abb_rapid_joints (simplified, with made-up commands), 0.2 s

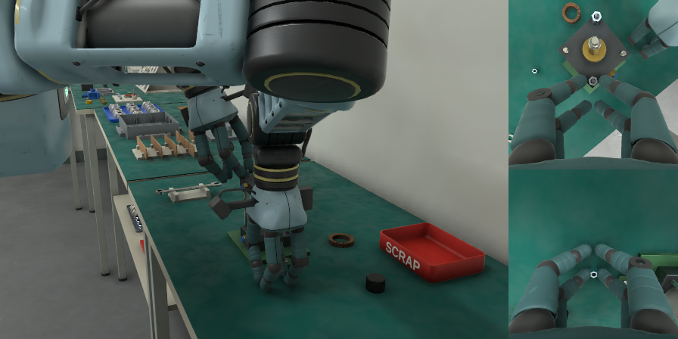R joints 96 46 -118 122 81 -68 -14, 370 -149 17, 0 0 -100, -2 100 0, 3, tips 18 -10 131, 19 10 131, -19 12 132, -19 -11 132. L joints 126 24 -123 132 -98 46 -25, 368 11 123, 28 -25 -93, -67 -74 -1, 13, tips 18 14 130, 19 -15 130, -19 -10 128, -19 9 129. Torso joints 658. Base. Camera 120 -714 359, 35 89 -29, 93 -36 -1
T_ROB_R: MoveAbsJ [96.4,45.9,-118.0,122.4,81.0,-68.0,-14.3], v10, fine, tool0;
T_ROB_R: g_MoveTo 3.5;
T_ROB_R: Set_thumb [18.4,-9.8,131.2];
T_ROB_R: Set_index [18.6,9.9,131.2];
T_ROB_R: Set_middle [-18.6,12.1,132.0];
T_ROB_R: Set_ring [-18.6,-10.8,132.2];
T_ROB_L: MoveAbsJ [125.6,24.4,-123.4,131.7,-98.0,46.0,-24.6], v10, fine, tool0;
T_ROB_L: g_MoveTo 13.4;
T_ROB_L: Set_thumb [18.4,14.2,130.1];
T_ROB_L: Set_index [18.6,-15.4,130.4];
T_ROB_L: Set_middle [-18.6,-9.6,128.2];
T_ROB_L: Set_ring [-18.6,9.0,128.6];
Set_torso [658.2];
Set_base [0.0,0.0,0.0];

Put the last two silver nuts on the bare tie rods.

T_ROB_R: g_MoveTo 3.4;
T_ROB_R: Set_thumb [18.4,-9.5,131.2];
T_ROB_R: Set_index [18.6,9.5,131.0];
T_ROB_R: Set_middle [-18.6,7.2,130.0];
T_ROB_R: Set_ring [-18.6,-7.0,130.3];
T_ROB_L: MoveAbsJ [125.6,24.4,-123.4,131.6,-97.9,46.1,-24.6], v10, fine, tool0;
T_ROB_L: g_MoveTo 15.5;
T_ROB_L: Set_thumb [18.4,16.2,130.1];
T_ROB_L: Set_index [18.6,-16.7,130.3];
T_ROB_L: Set_middle [-18.6,-14.6,129.2];
T_ROB_L: Set_ring [-18.6,15.0,129.6];
